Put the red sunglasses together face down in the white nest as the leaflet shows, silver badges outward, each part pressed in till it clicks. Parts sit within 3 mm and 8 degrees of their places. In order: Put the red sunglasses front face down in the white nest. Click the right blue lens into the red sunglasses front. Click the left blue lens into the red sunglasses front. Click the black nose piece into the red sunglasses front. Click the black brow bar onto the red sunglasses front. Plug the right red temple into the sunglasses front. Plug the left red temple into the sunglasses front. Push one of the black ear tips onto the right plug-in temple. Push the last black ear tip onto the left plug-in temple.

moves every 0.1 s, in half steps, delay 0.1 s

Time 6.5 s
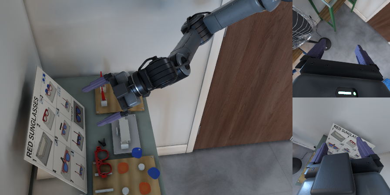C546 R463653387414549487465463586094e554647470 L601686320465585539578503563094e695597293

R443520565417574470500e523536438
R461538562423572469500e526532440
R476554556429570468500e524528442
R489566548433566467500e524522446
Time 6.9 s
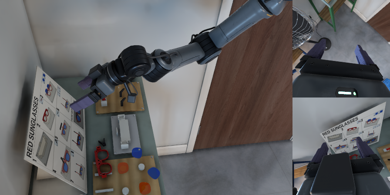C546 R454661401425566498518523595094e560655456 L601686320465585539578503563094e695598293

R502574540441562468500e527518448
R513578531447558467500e525516450
R523580519453554468500e524514454
R526574510461548471500e520510459
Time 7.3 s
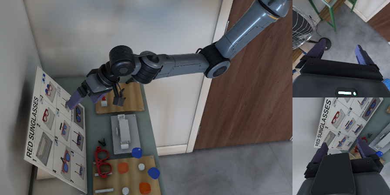C546 R455676408441581497560546565094e565658447 L601686320465585539578503563094e695597293

R529568504468542472500e519506465
R530560500472536476500e518506469
R528552498477530479500e516504473
R524540497484524484500
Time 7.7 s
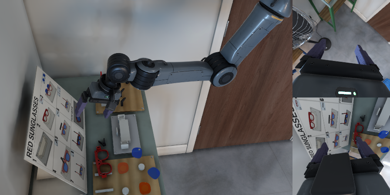C546 R462693408459591491586542528094e570660437 L601686320465585539578503563094e695597293

R518528497488516488500
R512516496493510493500
hold
R502502500
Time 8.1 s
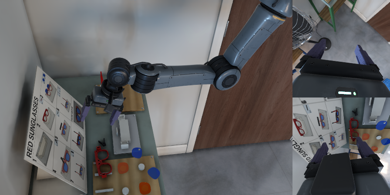C546 R465696408463592489591538518094e571661435 L601686320465585539578503563094e695597293

hold
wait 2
R500504500 L500504500
R500516500e498514500 L500516500e500516500
R500530500e498532502 L500530500e500530500
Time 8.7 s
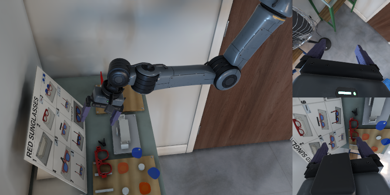C546 R465697408463592489591538518094e572662435 L601686320465585539578503563094e695599293

R500540500e498540502 L500540502e500540500
R500546500e500540498 L500546500e500544500
R500548500e500540498 L500548500e500544500
R500542500e500540500 L500542500e500542500
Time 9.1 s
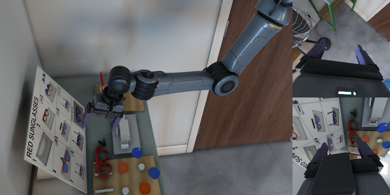C546 R465707408463592489591538518094e572671435 L601696320465585539578503563094e694608293

R500538502e498540500 L500538500e500540500
R500542500e500540500 L500542500e500542500
R500540498e498538500 L500540500e500538500
R500536500e498538500 L500536500e500536500
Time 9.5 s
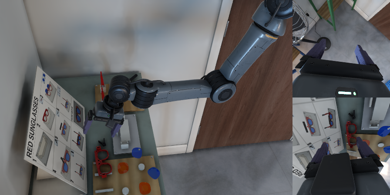C546 R465717408463592489591538518094e572680435 L601706320465585539578503563094e694617293

R500538500e498540500 L500538500e500540500
R500540500e500540500 L500540500e500540500
R500540500e500538500 L500540500e500540500
R500536500e498538500 L500536500e500538500
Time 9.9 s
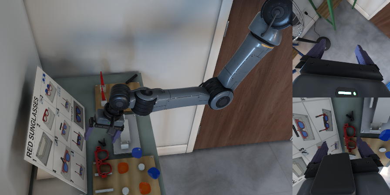C546 R465725408463592489591538518094e572689435 L601714320465585539578503563094e694626293

R500532500e498538500 L500534500e502536500
R500526500e496538503 L500526500e502532498
R500514500e496522503 L500512500
hold
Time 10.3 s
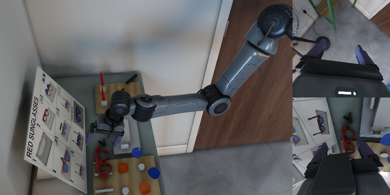C546 R465731408463592489591538518094e571695435 L601720320465585539578503563094e695632293

hold
hold
hold
hold
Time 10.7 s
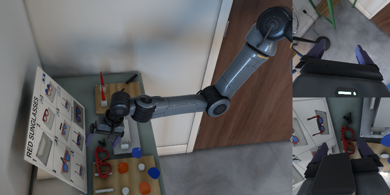C546 R465732408463592489591538518094e571696435 L601721320465585539578503563094e695632293

R500500500
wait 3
R500516498498498486470
R502532498498496472500
R499540496497496464500 L498500500
